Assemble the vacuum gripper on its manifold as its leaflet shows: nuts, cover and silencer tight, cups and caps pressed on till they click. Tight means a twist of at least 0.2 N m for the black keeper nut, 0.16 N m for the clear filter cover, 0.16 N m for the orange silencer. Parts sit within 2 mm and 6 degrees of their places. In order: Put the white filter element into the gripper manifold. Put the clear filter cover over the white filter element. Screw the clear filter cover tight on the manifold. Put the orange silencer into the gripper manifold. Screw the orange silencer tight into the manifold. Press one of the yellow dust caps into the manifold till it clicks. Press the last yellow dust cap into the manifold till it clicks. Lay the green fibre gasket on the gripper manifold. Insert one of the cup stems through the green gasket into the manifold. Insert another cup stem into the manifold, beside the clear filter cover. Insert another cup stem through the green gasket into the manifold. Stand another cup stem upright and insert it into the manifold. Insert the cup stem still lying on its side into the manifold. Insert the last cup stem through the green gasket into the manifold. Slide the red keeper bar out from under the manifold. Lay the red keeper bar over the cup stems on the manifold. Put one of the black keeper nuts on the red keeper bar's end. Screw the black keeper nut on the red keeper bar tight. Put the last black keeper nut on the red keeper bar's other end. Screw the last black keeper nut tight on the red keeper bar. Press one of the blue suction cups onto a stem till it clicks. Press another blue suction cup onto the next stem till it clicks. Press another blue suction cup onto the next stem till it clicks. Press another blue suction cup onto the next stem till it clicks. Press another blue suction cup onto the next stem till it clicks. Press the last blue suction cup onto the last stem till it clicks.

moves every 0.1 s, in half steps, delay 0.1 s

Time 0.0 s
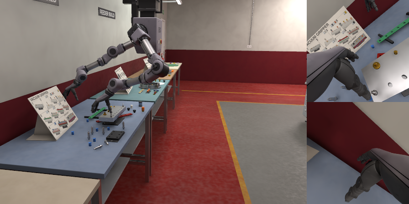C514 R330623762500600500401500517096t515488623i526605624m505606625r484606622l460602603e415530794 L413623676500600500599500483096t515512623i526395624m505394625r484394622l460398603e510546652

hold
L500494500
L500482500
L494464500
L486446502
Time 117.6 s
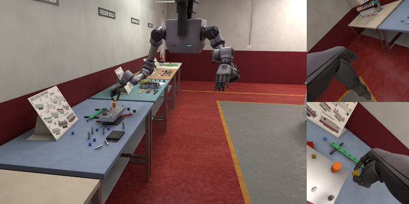C514 R423620754500600499401500517003t514534624i522559625m505544563r488542556l472540552e487569823 L599570626500600500541500591096t515512623i526395624m505394625r484394622l460398603e641564710

R487494385
R486510381
R485520379
R486524384
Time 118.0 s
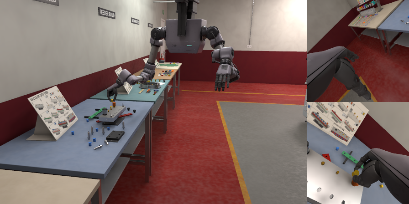C514 R420617731500600500401500517003t514534624i522559625m505545563r488542556l472540551e489575796 L599570626500600500541500591096t515512623i526395624m505394625r484394622l460398603e641564710

R490526405
R492528428
R495524460
R498518483
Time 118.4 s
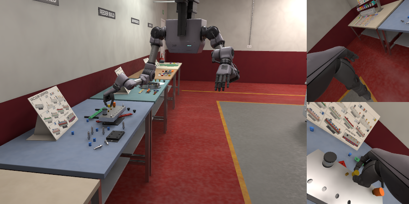C514 R418623711500600500401500517003t514534624i522559625m505545563r488542556l472540551e489573774 L599570626500600500541500591096t515512623i526395624m505394625r484394622l460398603e641564710

hold
hold
hold
hold
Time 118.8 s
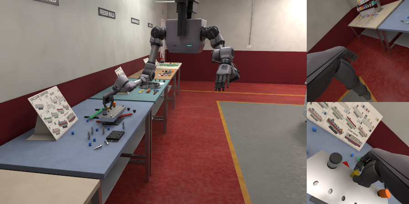C514 R417625709500600500401500517003t514534624i522559625m505545563r488542556l472540551e490573771 L599570626500600500541500591096t515512623i526395624m505394625r484394622l460398603e641563710

hold
R499500501
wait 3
R500502500
R500506497
R500508497
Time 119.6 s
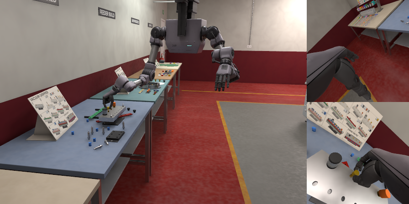C514 R417625709500600500401500517003t514534624i522559625m505545563r488542556l472540551e489573772 L599570626500600500541500591096t515512623i526395624m505394625r484394622l460398603e641563710

R500508497
R500506500
R500508500
R500508500
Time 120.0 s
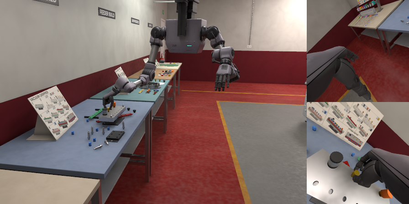C514 R417627708500600500401500517003t514534624i522559625m505545563r488542556l472540551e489573771 L599570626500600500541500591096t515512623i526395624m505394625r484394622l460398603e641563710

R500508500
R500506500
Rt505515495r500501499l500501499
hold
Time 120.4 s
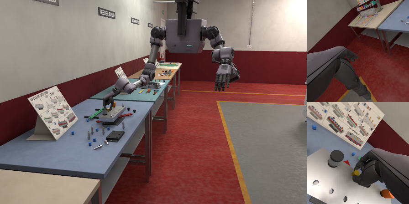C514 R417628708500600500401500517003t514534624i522559625m505545563r488542556l472540551e489573771 L599570626500600500541500591096t515512623i526395624m505394625r484394622l460398603e641563710

hold
R500504500t504521492i498479491
R500508500t504523491i498478490
R500510500i498477490
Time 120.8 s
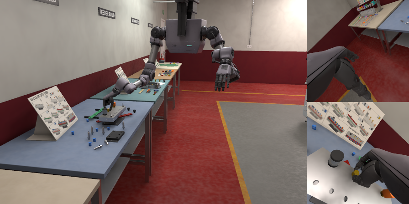C514 R417628708500600500401500517003t515534624i522559625m505545563r488543555l472541551e489573771 L599570626500600500541500591096t515512623i526395624m505394625r484394622l460398603e641563710

R500510500t506523491i498477489
R500512500
R501512501
R501512501
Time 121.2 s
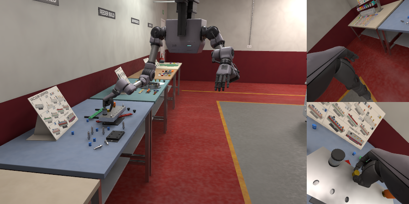C514 R417630708500600499401500517003t514534624i521558624m505545563r488543555l472541551e490572771 L598570626500600500541500591096t515512623i526395624m505394625r484394622l460398603e641563710

hold
hold
R501504501
R501498501
R501498501
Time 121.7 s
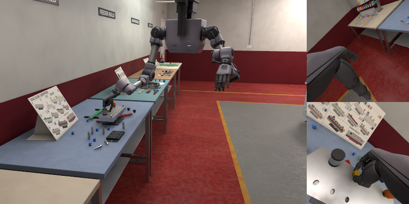C514 R417630708500600499401500517003t514534624i521558624m505545563r488543555l472541551e490573771 L598570626500600500541500591096t515512623i526395624m505394625r484394622l460398603e641563710

R501498501
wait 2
R500498500500496500500t503513496i499489496
R500500500500494500500t499500500i500499500
R500500500500494500500t500499500i500501500
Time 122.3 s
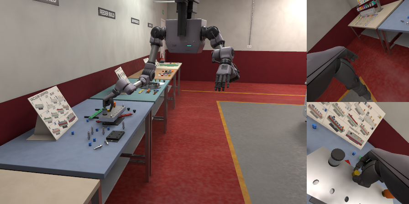C514 R417630708500600500401500517003t514534624i521558624m505545563r488543555l472541551e490573771 L598570626500600500541500591096t515512623i526395624m505394625r484394622l460398603e641563710

R500500500500494500500
R501500501500494500500t501500500i500500499
R500500503500494500500t501499500i500501500
R500494503t500496500i500503500
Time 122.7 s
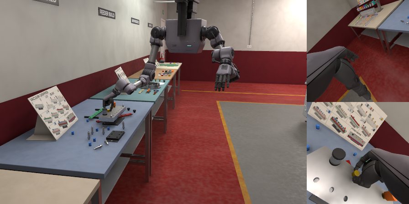C514 R417630708500600500401500511006t514531624i522561625m505545563r488543555l472541551e490573772 L599570626500600500541500591096t515512623i526395624m505394625r484394622l460398603e641563710

R498486507t500498500i500501500
R498476524t500495500i500505500m500499502r500499502l500499502
R495470549500502500500m500499506r500498506l500499504
R492470579501506499500m500499509r500497507l500499504
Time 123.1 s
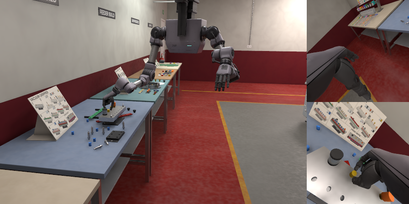C514 R417627710499600499401500510010t514528624i522563625m505544563r488543556l472540551e489574775 L599570626500600500541500591096t515512623i526395624m505394625r484394622l460398603e641563710

R488468603501508499500t501498500i500502501m500499507r500498507l500499505
R487472617500508500500m500500505r500499505l500499504
R486476627500508500500m500500503l500499504
R487486628501508499500m500501502l500499503
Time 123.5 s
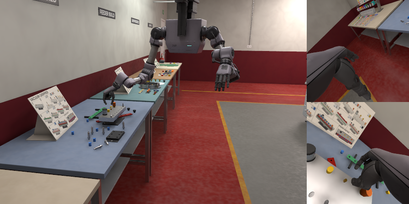C514 R415621730500600499401500515015t515525624i522567626m505543572r489540564l473539557e486574794 L598570626500600500541500591096t515512623i526395624m505394625r484394622l460398603e641563710

R486494627501508499500r500500501
R487508628500510500500i500501500
R486520624500510500500
R487532623501508499500
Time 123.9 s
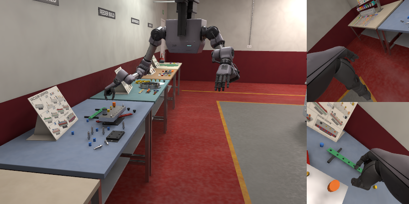C514 R412619753500600500402500520016t515525624i522568626m505544574r489540566l473538560e478565823 L598570626500600500541500591096t515512623i526395624m505394625r484394622l460398603e641563710

R487540623501508499500
R487546620500508500500
R486550621500510500500
R487548620500508500500
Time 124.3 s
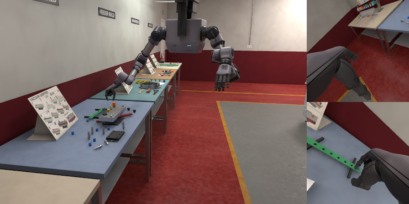C514 R410627781500600500404500526017t515525624i522568626m505544574r489540566l473538560e471550842 L599570626500600500541500591096t515512623i526395624m505394625r484394622l460398603e641563710

R489548613500508500500
R492544596500506500500
R494540572500506500500
R495530544
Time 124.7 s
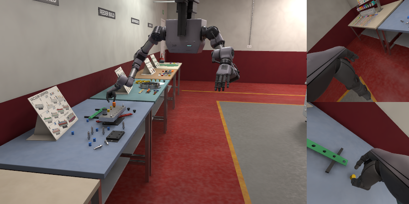C514 R407637804500600500405500532017t515525624i522568626m505544574r489540566l473538560e470541850 L599570626500600500541500591096t515512623i526395624m505394625r484394622l460398603e641563710

R498520521500502500500
R500510506
hold
hold
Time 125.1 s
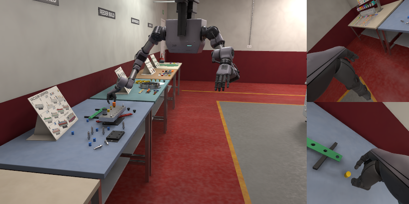C514 R407642810500600500406500534017t515525624i522568626m505544574r489540566l473538560e472542851 L599570626500600500541500591096t515512623i526395624m505394625r484394622l460398603e641563710

hold
hold
hold
R499500499
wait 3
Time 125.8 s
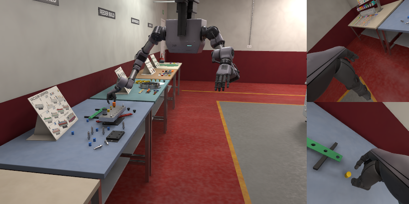C514 R407642810500600500406500534017t515525624i522568626m505544574r489540566l473538560e472543850 L599570626500600500541500591096t515512623i526395624m505394625r484394622l460398603e641563710

R499502496
R497506491
R496514490
R496520490
R497526491
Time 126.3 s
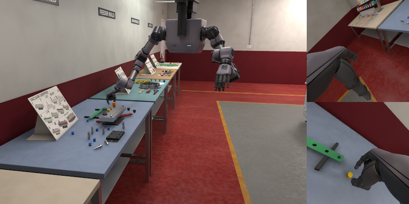C514 R406643809500600500406500534017t515525624i522568626m505544574r489540566l473538560e473545849 L598570626500600500541500591096t515512623i526395624m505394625r484394622l460398603e641563710

R500528494t500501500i500497500
R501524499t500505500i500494500
R500516500t500508500i499491500
Rt500510500
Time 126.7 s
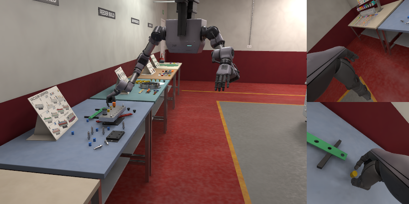C514 R406648807500600500406500534014t515526624i522566626m505544574r489540566l473538560e476550845 L599570626500600500541500591096t515512623i526395624m505394625r484394622l460398603e641563710

Rt500504500i500494499
Rt500499500
Rt501505498i499490497m500500499r500500499l500500499
Rt502513496i499486495m500500497r500500497l500500497
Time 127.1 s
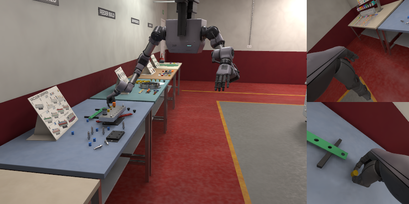C514 R406649807500600500406500534006t515531625i522560626m505544574r489540566l473538560e476551844 L598570626500600500541500591096t515512623i526395624m505394625r484394622l460398603e641563710

Rt502518494i499484494
Rm500500497r500500497
R502494496t503517494i499484493m500500497r500500497l500500498
R502486487t504516495m500500497l500500498
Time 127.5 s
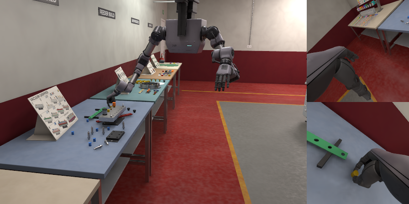C514 R406649807500600500406500534003t513533624i521558625m505544571r489540563l473538557e476551844 L599570626500600500541500591096t515512623i526395624m505394625r484394622l460398603e641563710

R504472469500498500500i499483493m500500497r500500497l500500498
R508460448500496500500m500500497r500501497l500500498
R513448421500494500500
R518444400500494500500t505516495m500500497r500501498l500501498
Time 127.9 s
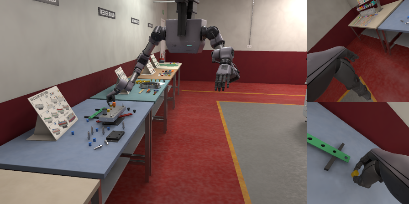C514 R407644802500600500405500532003t513533624i521558625m505544567r489540559l473538555e475550845 L599570626500600500541500591096t515512623i526395624m505394625r484394622l460398603e641563710

R517442387500494500500
R518444386501494499500m500501498r500501498l500501498
R520442384501492499500
R521444386500492500500
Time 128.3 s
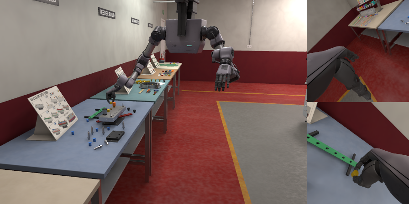C514 R410632780500600500404500528003t513533624i521558625m505544564r488541557l473539552e475555839 L599570626500600500541500591096t515512623i526395624m505394625r484394622l460398603e641563710

R518444386500494500500t505516495m500500499r500501499l500501499
R517446387500494500500
R518456386500494500500
R520474387500492500500
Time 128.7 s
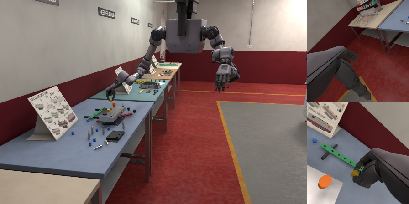C514 R414621757500600500403500524004t514533624i521558625m505545563r488543556l472540551e479566822 L599570626500600500541500591096t515512623i526395624m505394625r484394622l460398603e641564710

R521498389500494500500
R518518394500494500500
R515532411500494500500
R512536428
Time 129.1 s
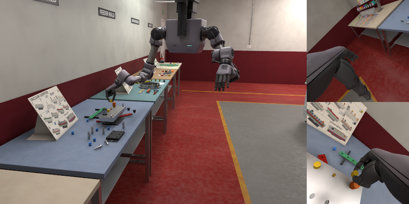C514 R418619734500600500402500519004t514533624i521558625m505545563r488543556l472540551e487574798 L599570626500600500541500591096t515512623i526395624m505394625r484394622l460398603e641564710

R508528459
R503520480
R500510497
R500504500
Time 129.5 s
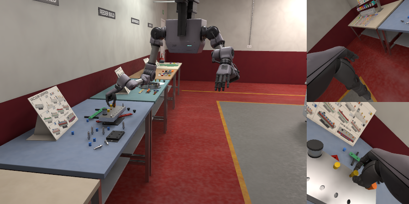C514 R420625724500600501402500517004t514533624i521558625m505545563r488543556l472540551e491575787 L599570626500600500541500591096t515512623i526395624m505394625r484394622l460398603e641563710

hold
R500500500500498500500
hold
hold
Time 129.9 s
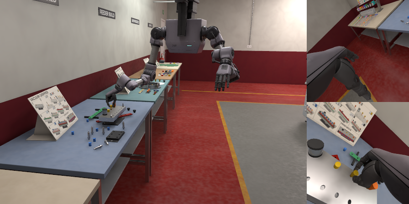C514 R420625724500600500401500517004t514533624i521558625m505545563r488543556l472540551e491575787 L599570626500600500541500591096t515512623i526395624m505394625r484394622l460398603e641563710

R500500500498500504500
R500500500500500508500
R503500500501500513500
R503500500501500513500
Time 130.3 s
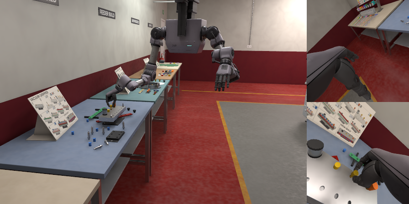C514 R419625724496600500401496517004t514533624i521558625m505545563r488543556l472540551e492576787 L599570626500600500541500591096t515512623i526395624m505394625r484394622l460398603e641563710

hold
hold
hold
hold
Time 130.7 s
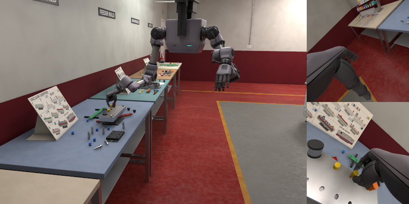C514 R419625724491600501402491517004t514533624i521558625m505545563r488543556l472540551e494576787 L598570626500600500541500591096t515512623i526395624m505394625r484394622l460398603e641563710

hold
R500504500
R501506501
R501508501
R500510500
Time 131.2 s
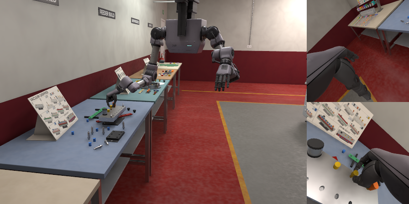C514 R420626724491600501402491517004t514533624i521558625m505545563r488543556l472540551e494576787 L599570626500600500541500591096t515512623i526395624m505394625r484394622l460398603e641563710

R500512500
R501510499
Rt506517494
R500502500
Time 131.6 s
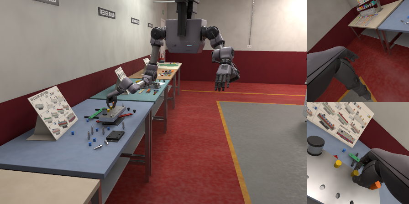C514 R420628724491600501402491517004t514533624i521558625m505545563r488543556l472540551e494576787 L599570626500600500541500591096t515512623i526395624m505394625r484394622l460398603e641563710

hold
Rt504516495
Rt503519493i498480491
R500504500t503523491i498476489
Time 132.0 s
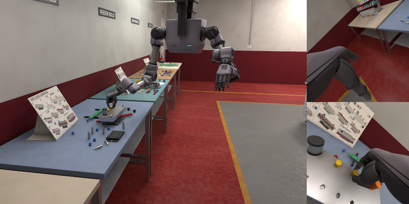C514 R420628724491600501402491517004t516533624i521558626m505545563r488543556l472540551e494576787 L599570626500600500541500591096t515512623i526395624m505394625r484394622l460398603e641563710

R500508500t504524491i498476488
R500510500i498475488
R500510500
R500512500
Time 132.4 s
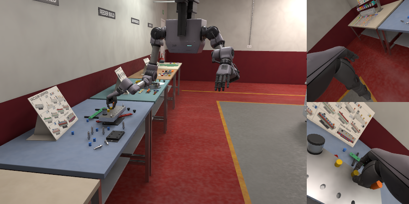C514 R420630724491600501402491517003t514533624i521558625m505545563r488543556l472540551e494576787 L599570626500600500541500591096t515512623i526395624m505394625r484394622l460398603e641563710

R501512499
R503512500
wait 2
R501504501
R501498501
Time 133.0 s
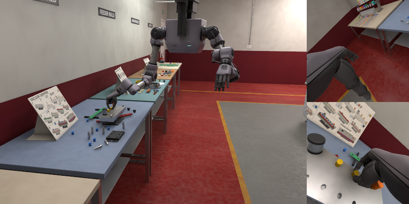C514 R419630723491600500402491517003t513533623i521557625m505545563r488543556l472540551e495576787 L598570626500600500541500591096t515512623i526395624m505394625r484394622l460398603e641563710

R501498501
hold
hold
R503498500500498500500t504512496i499487495
R501498499500496500500t499500500i500499500
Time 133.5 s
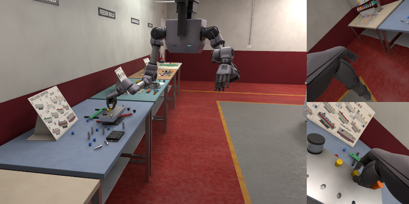C514 R419630724492600501402492516003t514534624i521558626m505545563r488543556l472540551e494576787 L598570626500600500541500591096t515512623i526395624m505394625r484394622l460398603e641563710

R500500500500494500500t500499500i500501500
R500500500500494500500t500499500
R500500500500492500500t501499500i500500499
Rt500499500
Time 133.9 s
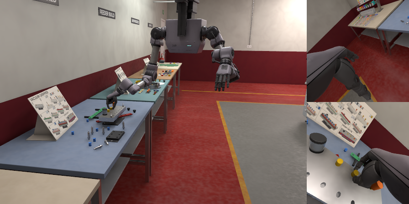C514 R420630724492600500401492513006t514532624i522560626m505545563r488543556l472540551e494576788 L599570626500600500541500591096t515512623i526395624m505394625r484394622l460398603e641563710

R500494500500496500500t500495500i500504500m500500501r500500501
R500488500t500497500i500503500m500499503r500499503l500499502
R501484501t501495500i501507499m500499505r500498505l500499504
R501484501t501493501i501507500m500499507r500499505l500499504
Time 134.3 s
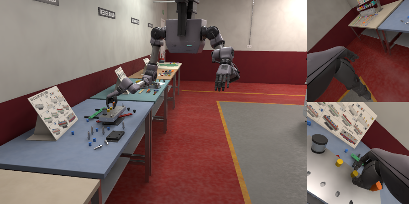C514 R420628724492600500401492510011t514528624i522564626m505544565r488542557l472539552e494576789 L599570626500600500541500591096t515512623i526395624m505394625r484394622l460398603e641563710

R503486500t501490500i501509500m500500506r500499506l500499505
R500492500t501489500i501510500m500500506r500499505l500499504
R500496500t500488500i501510500r500499504l500499504
Rt500489500i501510500
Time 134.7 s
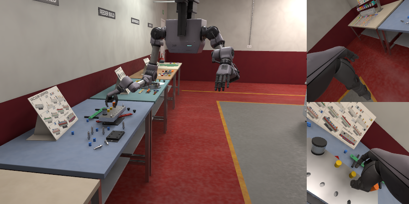C514 R420626724492600500401492510027t515517624i523575625m505543572r489540564l473538558e495576789 L599570626500600500541500591096t515512623i526395624m505394625r484394622l460398603e641563710

Rt500493500m500500501r500500501
Rt500497500
hold
Ri500502500
Rt500496501i501506501
Rt500488501i501514501
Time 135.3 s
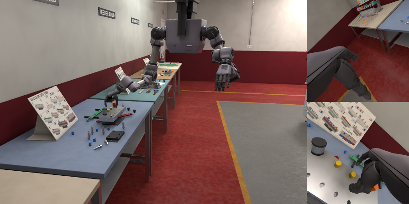C514 R420626724492600500401492510040t515509624i524583625m505543574r489540566l473538559e494576789 L599570626500600500541500591096t515512623i526395624m505394625r484394622l460398603e641563710

Rt500482499i501515500
Rt500484498i501515498
Rt500490498
hold
